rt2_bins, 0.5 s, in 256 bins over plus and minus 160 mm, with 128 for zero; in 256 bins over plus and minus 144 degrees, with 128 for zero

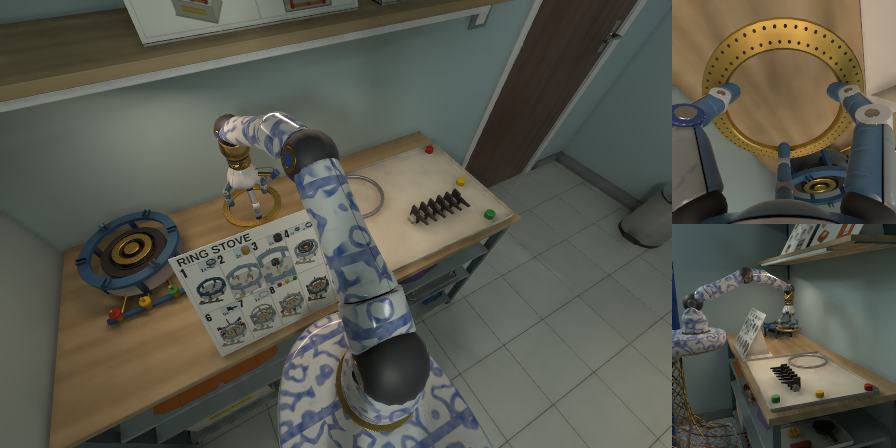R 660 78 941, -1 3 -100, -55 83 4, 106, tips 0 -62 147, 53 31 149, -52 30 150. Base. Camera 7 117 1600, 55 -28 -79, -46 -89 0

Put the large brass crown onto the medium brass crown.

0 128 128 128 128 128 128 0 128 127 127 128 129 128 128 128 128 129 144 128
